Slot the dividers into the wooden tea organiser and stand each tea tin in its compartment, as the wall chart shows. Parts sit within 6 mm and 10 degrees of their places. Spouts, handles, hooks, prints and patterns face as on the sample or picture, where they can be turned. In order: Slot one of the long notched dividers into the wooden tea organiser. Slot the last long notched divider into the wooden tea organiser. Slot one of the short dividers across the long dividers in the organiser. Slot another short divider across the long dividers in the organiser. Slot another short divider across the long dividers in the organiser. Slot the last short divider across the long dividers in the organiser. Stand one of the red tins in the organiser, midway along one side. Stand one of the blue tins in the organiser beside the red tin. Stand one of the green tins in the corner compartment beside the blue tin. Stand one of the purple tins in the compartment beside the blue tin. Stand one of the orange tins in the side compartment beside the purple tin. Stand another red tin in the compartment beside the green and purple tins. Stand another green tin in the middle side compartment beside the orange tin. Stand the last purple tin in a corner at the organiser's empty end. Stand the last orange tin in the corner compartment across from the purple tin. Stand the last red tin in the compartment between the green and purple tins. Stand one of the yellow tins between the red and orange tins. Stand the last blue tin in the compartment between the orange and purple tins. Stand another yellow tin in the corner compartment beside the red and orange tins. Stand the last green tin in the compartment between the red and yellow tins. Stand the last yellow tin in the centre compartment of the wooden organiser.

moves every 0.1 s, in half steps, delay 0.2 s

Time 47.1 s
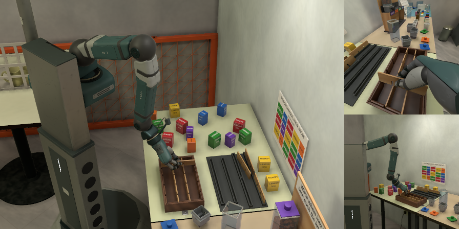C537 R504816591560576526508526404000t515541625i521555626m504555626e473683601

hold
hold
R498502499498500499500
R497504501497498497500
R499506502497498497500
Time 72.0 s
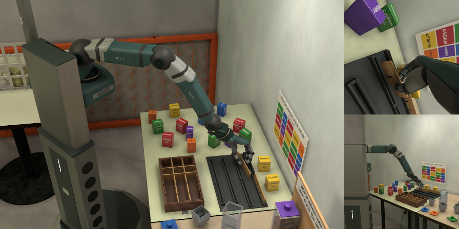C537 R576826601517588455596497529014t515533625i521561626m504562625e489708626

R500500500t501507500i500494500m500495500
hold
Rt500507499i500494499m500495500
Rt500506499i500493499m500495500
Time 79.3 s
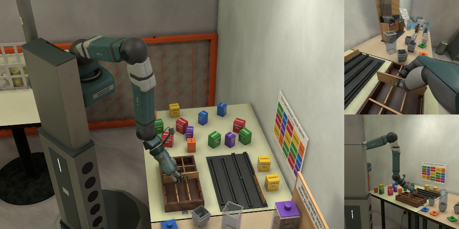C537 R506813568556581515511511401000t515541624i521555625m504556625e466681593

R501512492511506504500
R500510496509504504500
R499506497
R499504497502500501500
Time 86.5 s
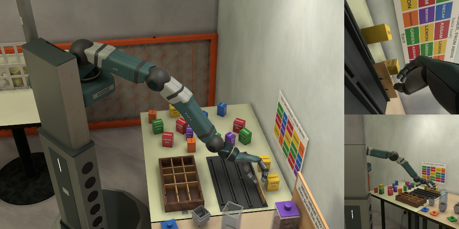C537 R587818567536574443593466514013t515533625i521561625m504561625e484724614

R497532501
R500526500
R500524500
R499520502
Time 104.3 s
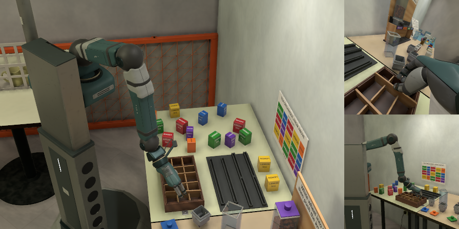C537 R507817550537593507530495405014t515532624i521561626m504561625e462686588

R500516500t500501500
R500512500
R500508500
R500504500
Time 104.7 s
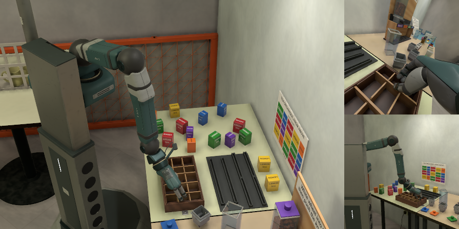C537 R507821550537593507530495405014t516532624i521561626m504561625e463689587

Rt499500500
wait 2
R501490498
R501474498
R500458500
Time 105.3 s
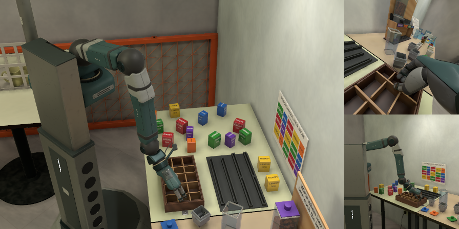C537 R507821551537593507530495405013t516533624i521561626m504561625e462688587

R497450501
R500456500
R500470500
hold
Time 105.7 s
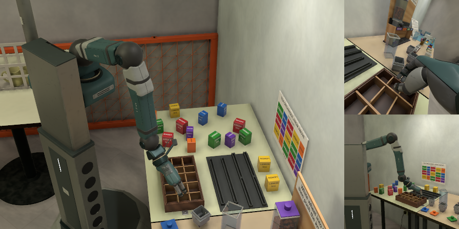C537 R507812550537592506530494405014t515533624i521561626m504561625e460680589

R500496500
hold
hold
hold
Rt500495501i500506501m500497497
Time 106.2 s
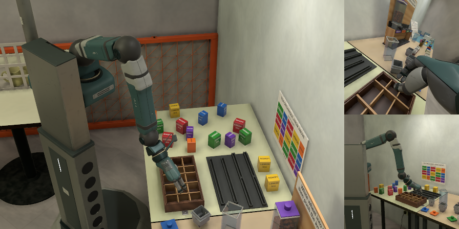C537 R507809550537593506530495405014t515533624i521561626m504561625e460678590

Rt500482503i499521503m501486485
Rt500467501i496535500m502480466
Rt500462498i495536497m502486458
Rt501471496i496525495m501496468
Ri498512497m501500484
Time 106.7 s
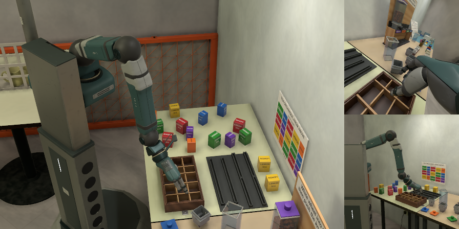C537 R507809550537593506530495405049t515504626i517594627m506541593e460678590

Rt500494498m500500495
Rm500501496
Rt500503501i500498501
R500500515508502501500t500517502i500488502
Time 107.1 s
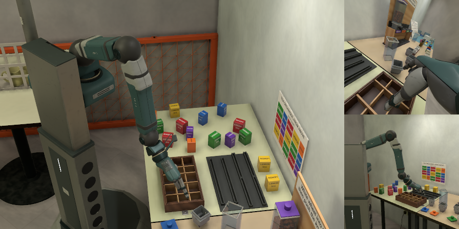C537 R507809550537593506530495405071t515488623i516606624m506542576e460678590

R500500537518506503500
R503500568534512507500i500486500
R505500597547520512500t500508499i500489500
R506502616554524517500t500508499i500489500
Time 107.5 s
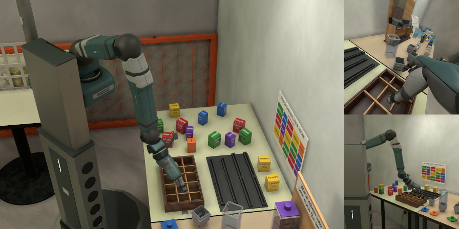C537 R507809559536592518525509404049t515504625i516593626m506543574e461675593

R506502625552528525500t500500499i500498500
R507500628550528531500t500504500i500494500m500500499
R507500628544526537500t500504500m501500500
R509500630536524540500m501500500
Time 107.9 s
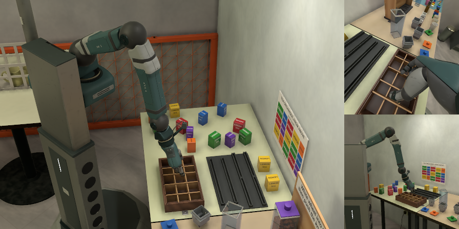C537 R508809586528585546501547412040t516509624i516584626m506543574e466669604

R508502632529524546500t500504500i500497500m500500501
R510502633521522549500t500503500i500496500m499500500
R509500630514520553500t499500500i499499500
R509500630504516555500t500501500
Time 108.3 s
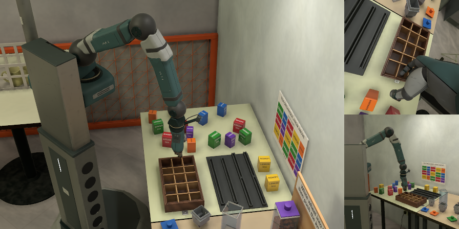C537 R509809615511579560468560427032t515514624i516579626m506543574e475669619

R509500630495514556500
R509500630487510555500
R509500628479506554500
R510502622471504551500
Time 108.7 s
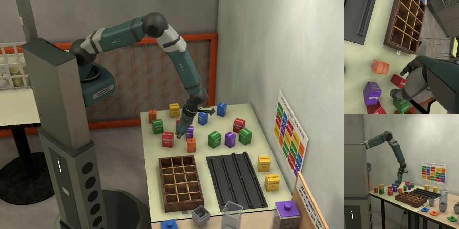C537 R510809644485580558439539431031t515515624i515578626m506543574e485679640

R509504613469500546500
R508516578475498531500
R503530536488500515500
R502528507
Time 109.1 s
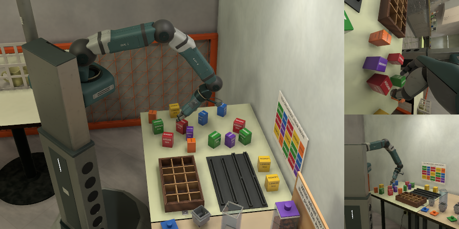C537 R511810667460582541431502428031t515515624i515579626m506543574e490698660

R501518498
hold
hold
R501500498500500500500
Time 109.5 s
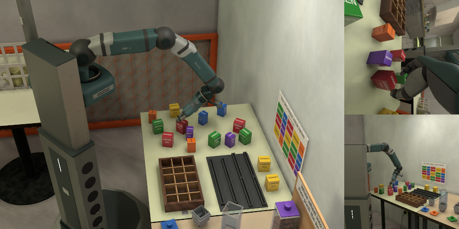C537 R510815668458582539431500427031t515515624i515579626m506543574e491704661

hold
R500502500
R499510502
R499522502
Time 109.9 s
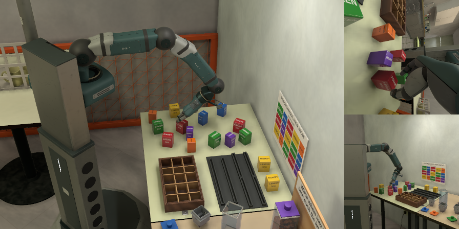C537 R511815668458582540431500428031t515515624i515579626m506543574e491704661

R499528502
R497526501
R498516499
hold
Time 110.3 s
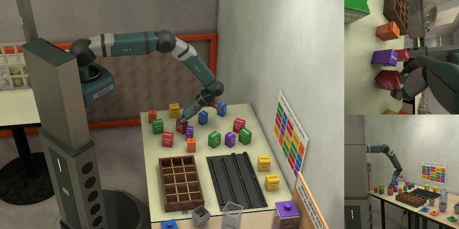C537 R510820668458582539431500427031t515515624i515579626m506543574e491709661

hold
R500500500t500505500i500494500
hold
Ri500494500
Rt500504500i500494500
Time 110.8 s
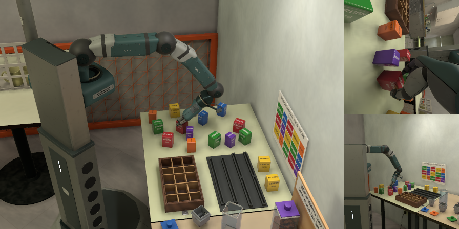C537 R510821668458582539431500427027t515517624i515576626m506543574e491709661

Rt500504500i500494500
Rt500499500i500498500
Rt500503500i501495499m500500499
Rt500505499i501494498m500500497
Rt500507499i500493499
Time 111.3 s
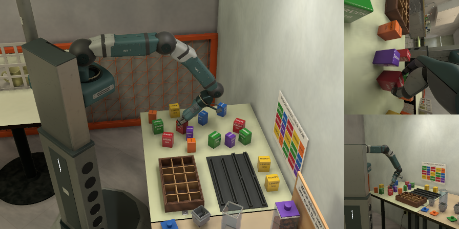C537 R510821668458582539431500427023t515519625i515572626m506543574e491709661

Rt500507499m500500497
Rm500500497
Ri501494499m500500497
Rm500500497
